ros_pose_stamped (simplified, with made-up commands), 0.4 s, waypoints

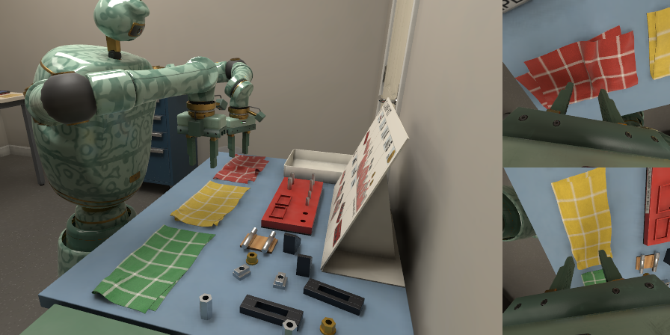R 497 -177 130, 0 0 -100, 100 0 0, 46. L 493 120 62, 0 0 -100, -53 -85 0, 47. Base. Camera 844 -935 430, -26 90 -36, 96 28 2
right_pose: {position: {x: 0.4969, y: -0.1774, z: 0.1298}, orientation: {x: -0.708, y: -0.707, z: 0.001, w: 0.002}}
right_gripper: {position: 0.0462}
left_pose: {position: {x: 0.4926, y: 0.1204, z: 0.0623}, orientation: {x: 0.962, y: -0.273, z: 0.000, w: 0.001}}
left_gripper: {position: 0.0473}
base: {forward: 0.0000, left: 0.0000, turn_left: 0.000}

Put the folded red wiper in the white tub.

right_pose: {position: {x: 0.4923, y: -0.1267, z: 0.1198}, orientation: {x: -0.704, y: -0.710, z: -0.003, w: 0.003}}
right_gripper: {position: 0.0432}
left_pose: {position: {x: 0.4840, y: 0.1491, z: 0.0623}, orientation: {x: 0.918, y: -0.395, z: 0.001, w: 0.002}}
base: {forward: 0.0000, left: 0.0006, turn_left: 0.000}
